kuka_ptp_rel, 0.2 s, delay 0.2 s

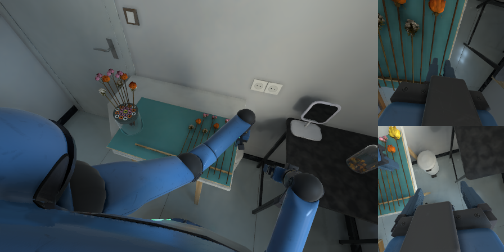R joints 1 -9 134 0 -93 0, 459 -221 179, 53 0 -85, 0 -100 0, 94. L joints -26 35 61 -2 -93 30, 594 -27 77, 5 1 -100, 7 -100 -1, 18. Torso joints 737. Base. Head 22 54. Camera 99 26 833, 54 22 -81, 37 -93 0

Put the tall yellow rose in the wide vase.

R: PTP_REL {A1 0.19, A2 0.05, A3 -0.13, A4 0.14, A5 0.05, A6 -0.13}
L: PTP_REL {A1 -0.02, A2 0.34, A3 -1.40, A4 -0.03, A5 1.01, A6 0.03}
